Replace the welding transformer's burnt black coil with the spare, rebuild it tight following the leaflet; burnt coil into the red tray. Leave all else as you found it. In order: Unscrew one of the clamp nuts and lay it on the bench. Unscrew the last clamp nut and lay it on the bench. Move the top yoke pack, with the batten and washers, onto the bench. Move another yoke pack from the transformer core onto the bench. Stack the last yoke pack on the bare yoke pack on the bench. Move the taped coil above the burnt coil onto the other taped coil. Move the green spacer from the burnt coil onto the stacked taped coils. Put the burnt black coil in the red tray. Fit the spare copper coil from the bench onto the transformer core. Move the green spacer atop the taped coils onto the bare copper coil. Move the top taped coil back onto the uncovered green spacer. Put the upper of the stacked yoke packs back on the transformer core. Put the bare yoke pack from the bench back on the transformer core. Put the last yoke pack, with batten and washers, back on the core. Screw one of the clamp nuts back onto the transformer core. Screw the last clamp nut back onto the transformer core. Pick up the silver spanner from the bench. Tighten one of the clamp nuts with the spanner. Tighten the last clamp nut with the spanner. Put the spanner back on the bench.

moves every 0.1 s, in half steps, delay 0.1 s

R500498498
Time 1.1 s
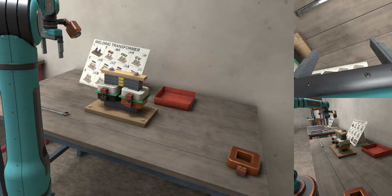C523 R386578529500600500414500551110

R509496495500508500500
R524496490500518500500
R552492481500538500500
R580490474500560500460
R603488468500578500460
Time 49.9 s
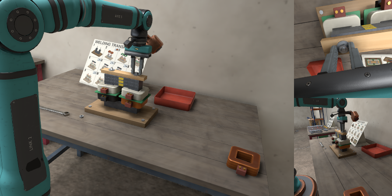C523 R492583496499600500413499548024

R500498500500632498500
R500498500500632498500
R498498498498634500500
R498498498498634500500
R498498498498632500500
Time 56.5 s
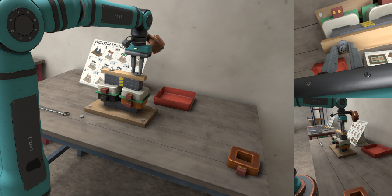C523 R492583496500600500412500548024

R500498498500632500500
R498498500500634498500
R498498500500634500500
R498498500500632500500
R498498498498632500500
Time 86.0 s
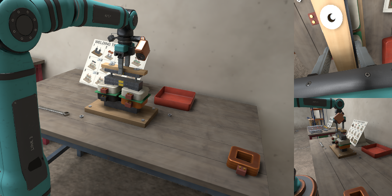C523 R477582503500600500537500593050

R448440519
R422468529
R398486539
R384490545
R378492545
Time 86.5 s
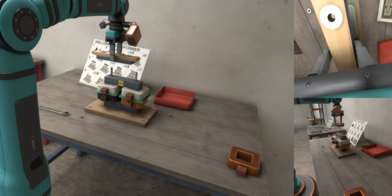C523 R464571508500600500537500593050

R378494545
R381506544
R382520544
R389542541
R398560539
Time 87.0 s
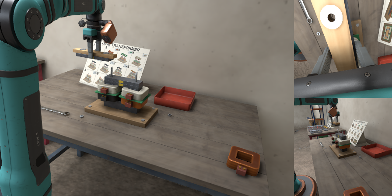C523 R438573518501600500537500593050

R411576533
R422586529
R433596523
R440602520
R446606519
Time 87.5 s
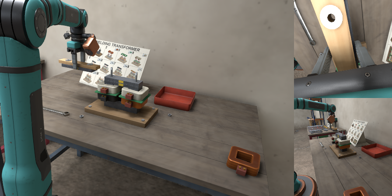C523 R417592526500600500537500593050

R450610518
R452612516
R455610514
R464604510
R476594508
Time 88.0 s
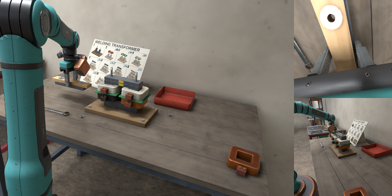C523 R406618531500600500537500593050

R489572502
R496546499
R501518496
R501508496500500500518
hold
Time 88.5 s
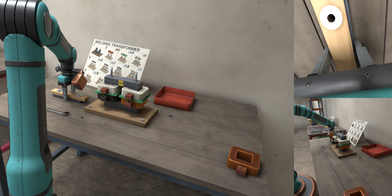C523 R402635532500600500537500593050

hold
hold
hold
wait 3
R503498496
hold
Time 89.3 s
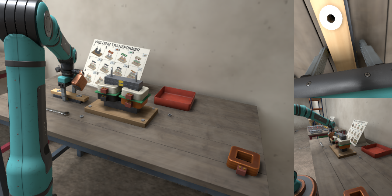C523 R402635532500600500537500593068

hold
hold
R500480498
R500460498
R503428496
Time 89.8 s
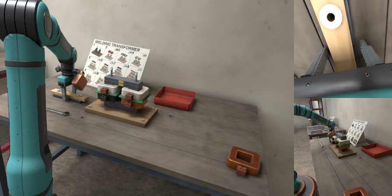C523 R403633532500600500537500593068

R509406494
R533398486
R557402476
R579414467
R590418463
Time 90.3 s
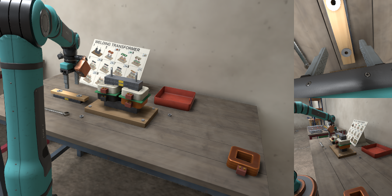C523 R409615529500600500537500593068

R594422460
R597422458
R599426459
R601430459
R603436457
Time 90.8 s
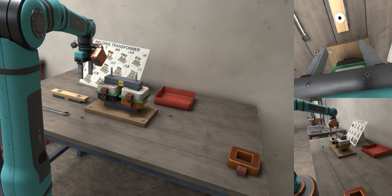C523 R433596520499600500537500593068

R607442456
R610448454
R614456453
R614464451
R616474452
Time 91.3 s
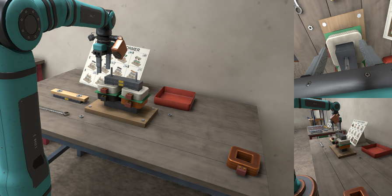C523 R457585510499600500537500593068

R610486454
R596500460
R570528470
R544550481
R520558491
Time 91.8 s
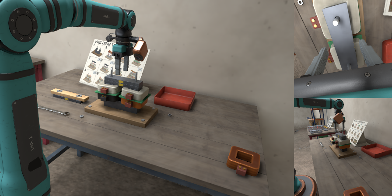C523 R475586503499600500537500593068

R507548497
R500528498
hold
hold
hold
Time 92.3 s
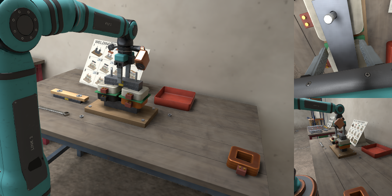C523 R477594502500600500537500593068

R500498498502500500460
R500498498502500500460
R498498498500500500460
R498498498500500500490
R498498498500500500490
R498498498500500500490
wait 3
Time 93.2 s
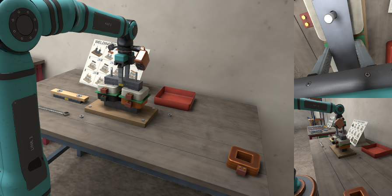C523 R477594502500600500537500593050

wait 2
R498480500
R498460500
R500426498
R499402496
R497386491
R493396483
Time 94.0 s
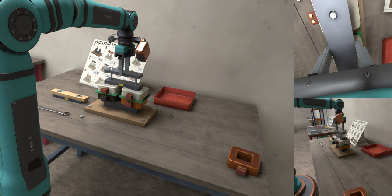C523 R477583502500600500537500593050

R485428459
R475470435
R466518415
R463554410
R466582415
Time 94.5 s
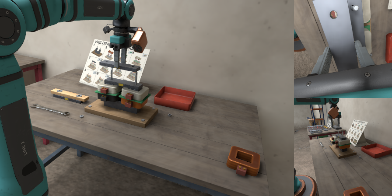C523 R472575490500600500537500593050

R471594426
R473602432
R475604437
R476608441
R478608443500502500500
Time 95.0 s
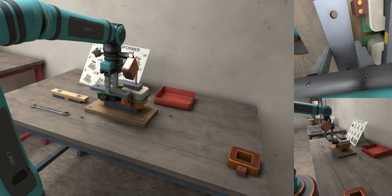C523 R466599475500600500537500593050

R479610446
R481608448
R483604458
R487594469
R493572483
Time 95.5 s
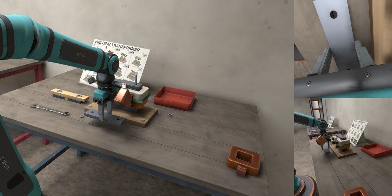C523 R462626464500600500538500593050

R497546491
R499518496
R498510498498500500518
hold
hold
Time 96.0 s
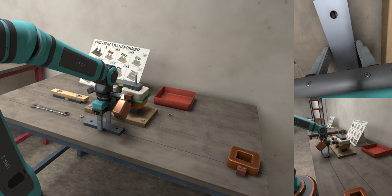C523 R461635463500600500538500593066

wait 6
R498498500
hold
hold
hold
R498482498
R500464498
R502432502
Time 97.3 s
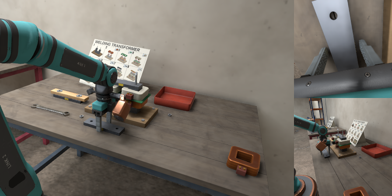C523 R461635463500600500538500593068

R503408509
R507390519
R511384530
R517384542
R520386550500498500500
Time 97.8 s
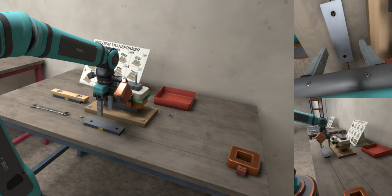C523 R462615466500600500538500593068

R522392557
R527398566
R531410579
R535422589
R537442598
